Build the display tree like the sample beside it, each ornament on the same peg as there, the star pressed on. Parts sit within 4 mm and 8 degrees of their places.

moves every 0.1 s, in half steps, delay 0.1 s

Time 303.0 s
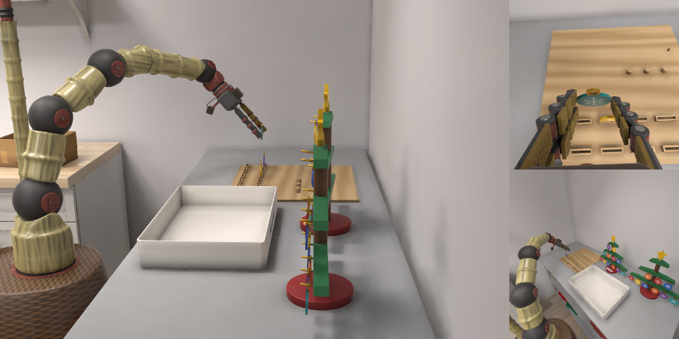C515 R499602743564577493489501401047e390537668

R498496381
R497494382501502503500
R497494385499502504500
R498496384
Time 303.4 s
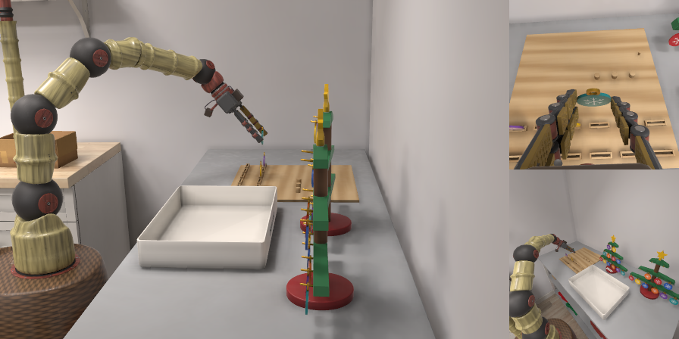C515 R499601719563578494489501401047e384528652

R498496384498502503500
R498494384499502504500
R498494384
R498496384
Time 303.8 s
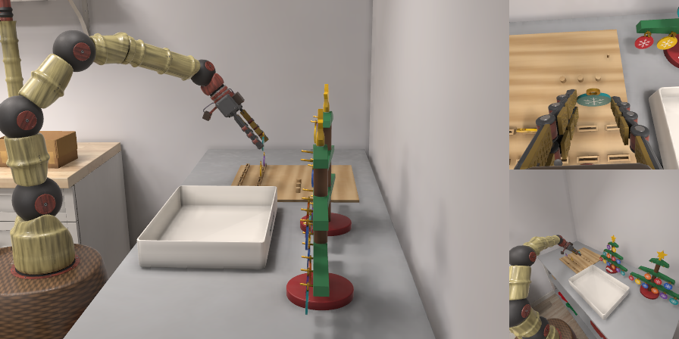C515 R500601695561579493488501401047e377523638

R498496384499502502500
R498494384499502504500
R498494384
R498494384
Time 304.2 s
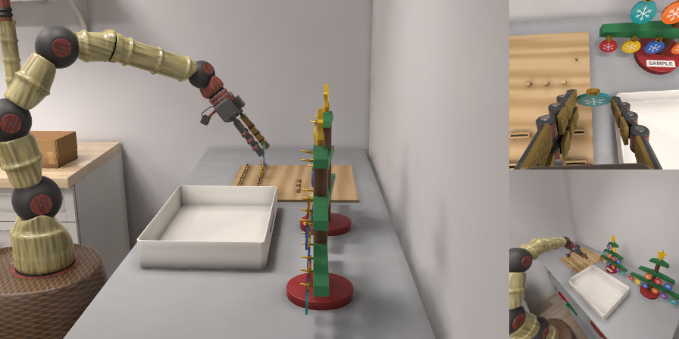C515 R500601671559580494488501401047e370520628

R498496384499502502500
R498496384
R498496384498502503500
R498494384
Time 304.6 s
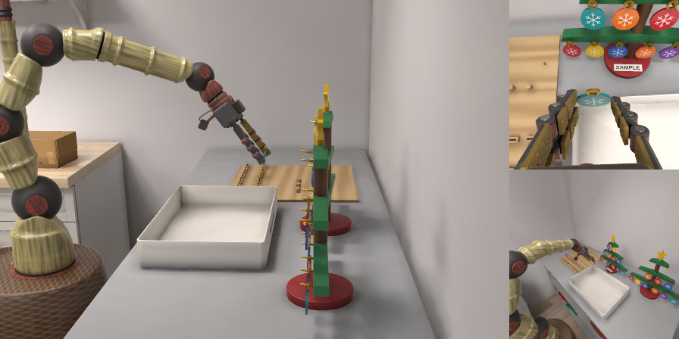C515 R500601646558581493487501401047e363518621

R498494384501502503500
R498496384501502503500
R498496384
R498496384498502503500
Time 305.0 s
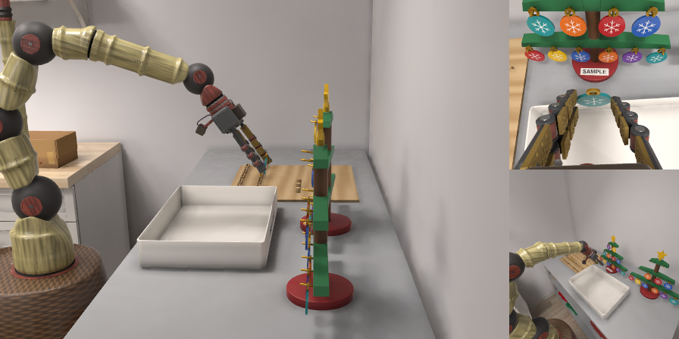C515 R500600622556582494487501401047e360516617

R498494384
R498494384499502502500
R498496384499502502500
R498496384498502503500
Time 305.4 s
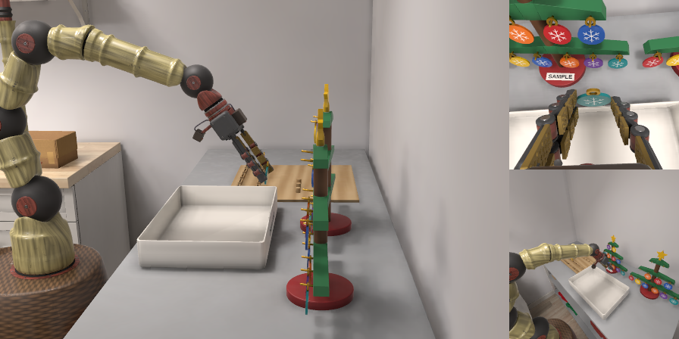C515 R500600598555583493486501401047e361516615

R497496385498502503500
R499496386
R503496387499502502500
R512496388
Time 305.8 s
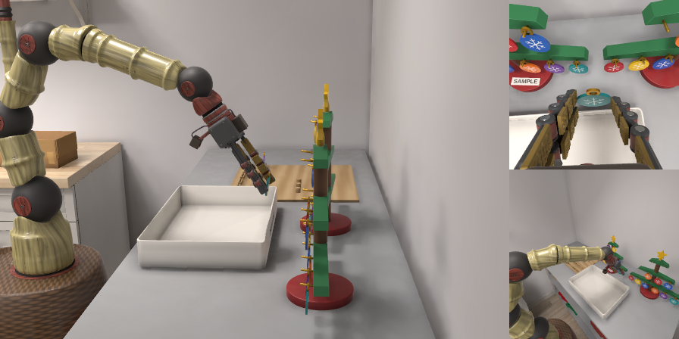C515 R500600574553584493486501401047e366516611

R521498401499502502500
R526498414
R529496435
R526494450
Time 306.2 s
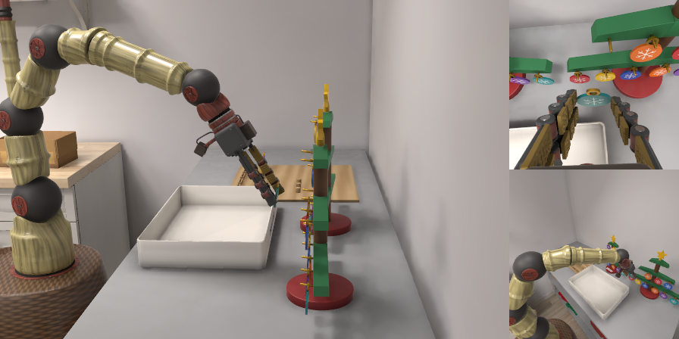C515 R505600553552585493485501401047e375518604

R517496471
R511496483
Re513514494
hold
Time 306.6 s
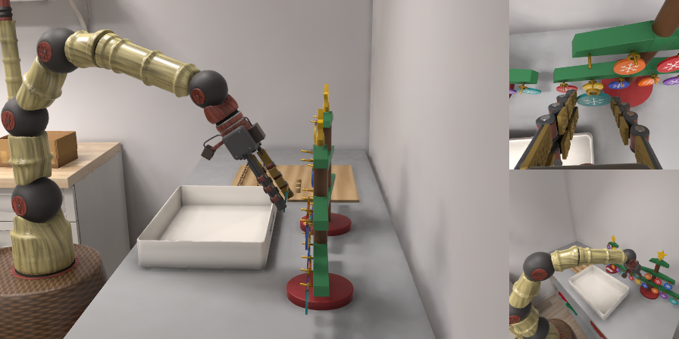C515 R509600547552585492485500401047e381520599

hold
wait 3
R498496503
R497496505
hold
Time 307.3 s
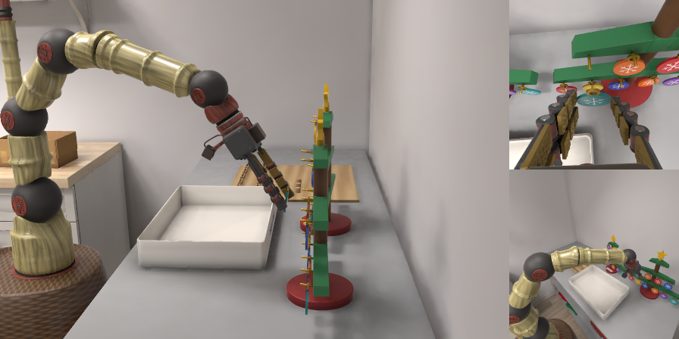C515 R509600547553585492485500401047e381521599

hold
hold
R504496501
R512496501
R523496498
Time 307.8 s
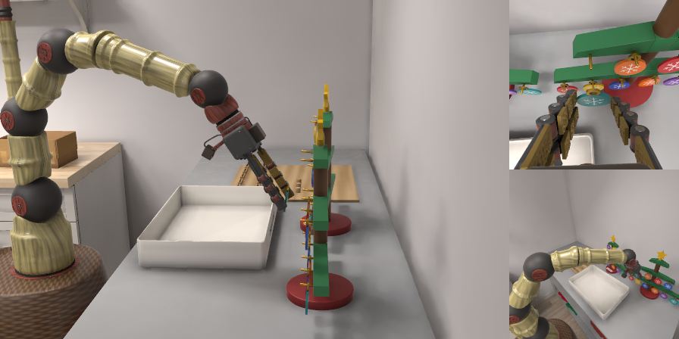C515 R510600547553585492485500401047e381521599

R530498498499502497500
R527498499
R522500500
R519498501
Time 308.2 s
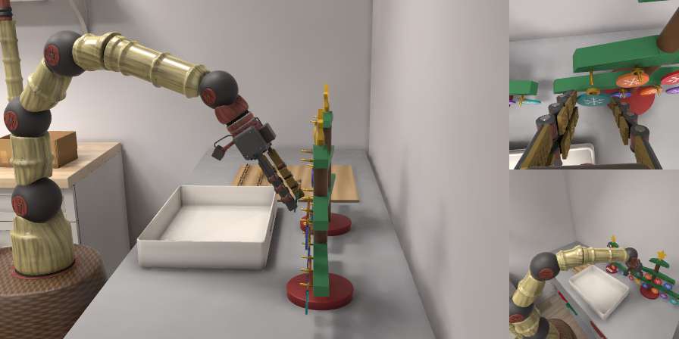C515 R516600547553584492484500401047e386522598

R517498499
R513500499
R509500501
R503496502
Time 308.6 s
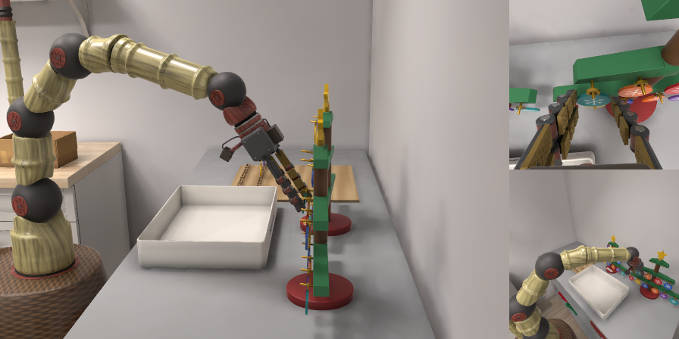C515 R520601546553584492484500401047e389524597

hold
hold
hold
R497498501
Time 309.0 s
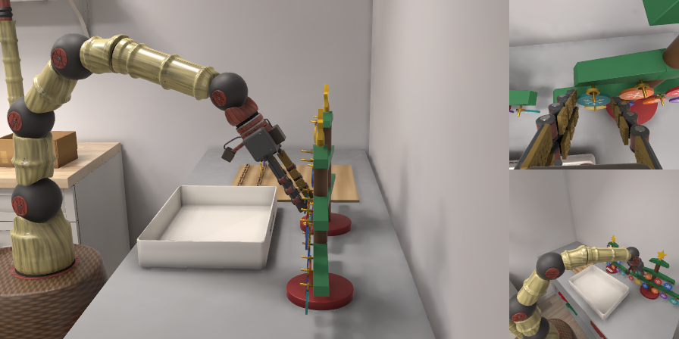C515 R520601546553584492484500401047e390524597

R497500501500500500510
R497498501500500500506
hold
R497496501
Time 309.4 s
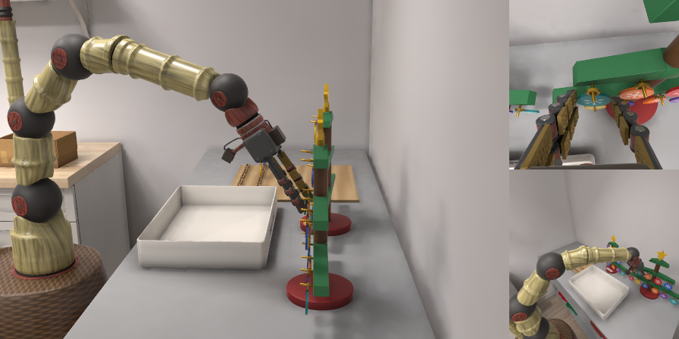C515 R520601546553584492484500401048e390524596

hold
hold
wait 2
R493488503
R485478504
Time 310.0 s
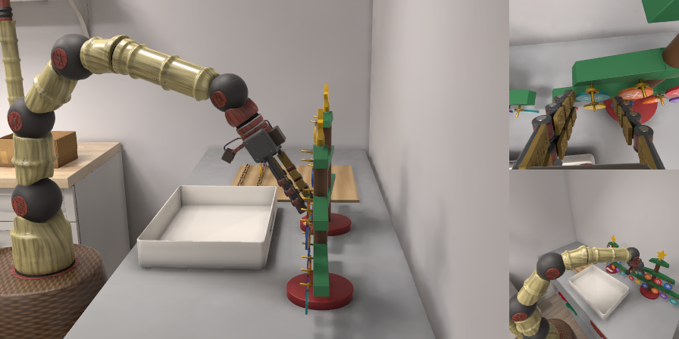C515 R520601546553584492484500401053e390524596

R475468505
R464462507
R449456512
R438454521500500500503
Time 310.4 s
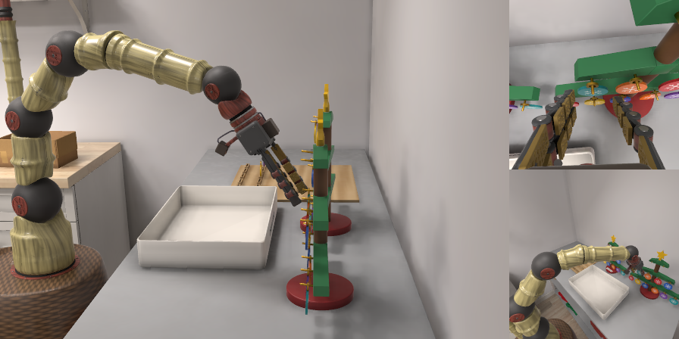C515 R516596547554584492484500401053e385522598

R436458542
R443470563500498500500
R461488587500498500500
R476504604
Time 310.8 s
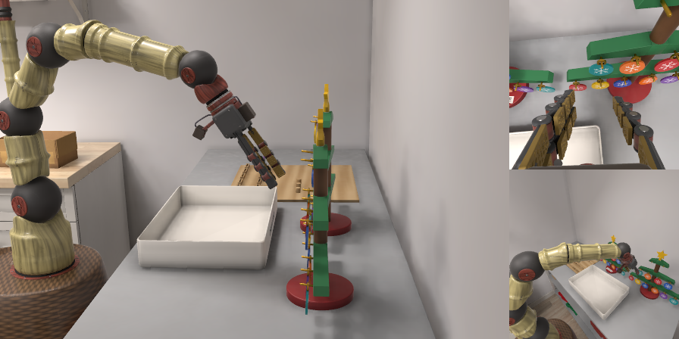C515 R504589555554584492485500401053e372517605

R487512614500500500500
R488514615499498497500
R488512615
R487512614501498498500
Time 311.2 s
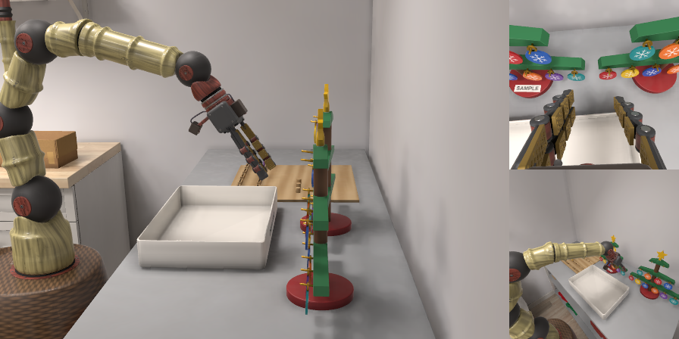C515 R500591577555583491485499401056e363515612

R489514613502498497500
R491516611
R491514611501498498500
R491512611501498498500
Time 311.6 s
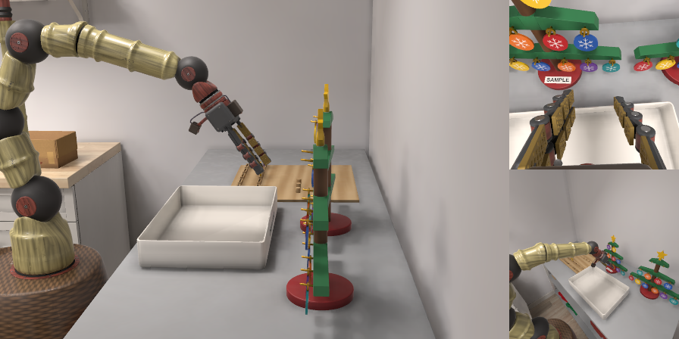C515 R498594601557582491485500401056e357515616

R489512613502498497500
R489514613502498497500
R491514611
R491514611501498498500
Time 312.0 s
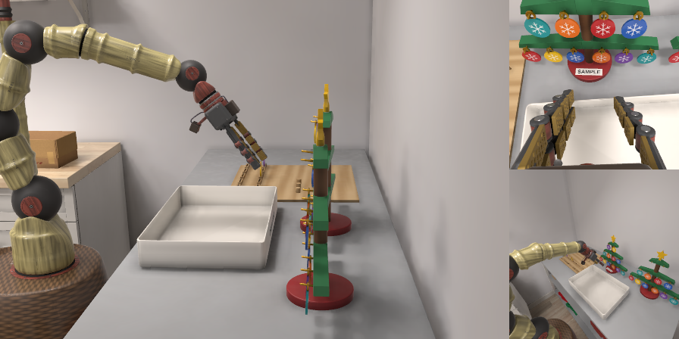C515 R496598626558581491486500401056e355516617

R491514611502498497500
R489514610502498497500
R489514610
R489514610501498498500
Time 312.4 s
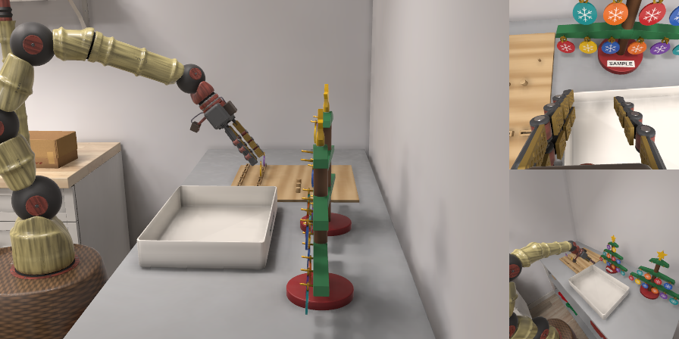C515 R494601650560580492486500401056e358517620

R492514610501496498500
R492512610502496497500
R489512610502498497500
R489514610
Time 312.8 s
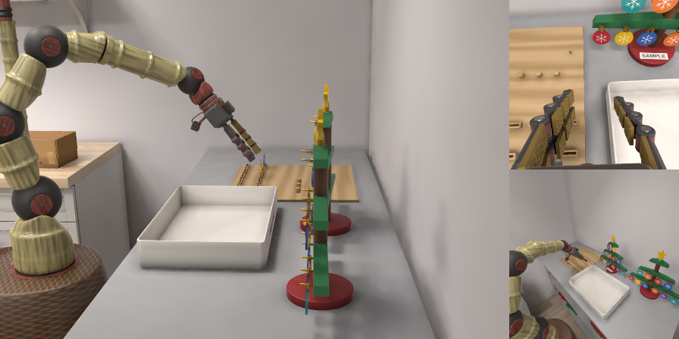C515 R493605673561579492488500401056e365519626

R491514611501498498500
R492516610
R490516609502498497500
R490516609
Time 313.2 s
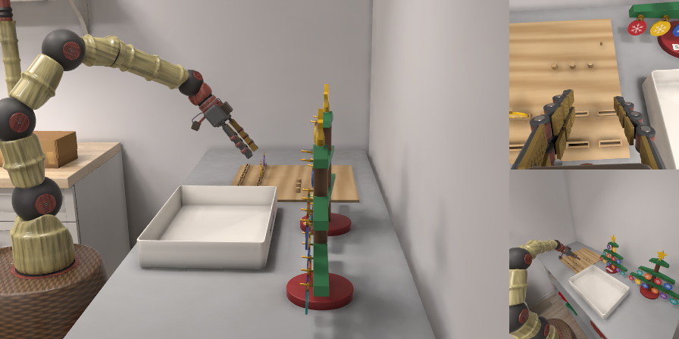C515 R491608697562578492488499401056e372523637

R488520608501498498500
R489522606501498498500
R491522597
R492520584
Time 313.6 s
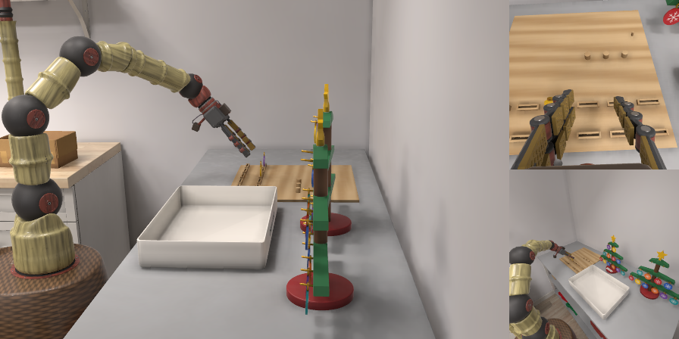C515 R489613721563577492488499401056e379528650

R494516566501498498500
R494512552
R495506533
R497502519
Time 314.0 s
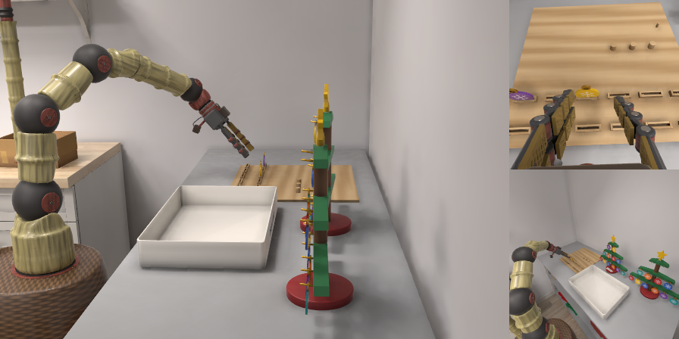C515 R487618736564577492489499401056e382533661

hold
hold
R498496496
hold
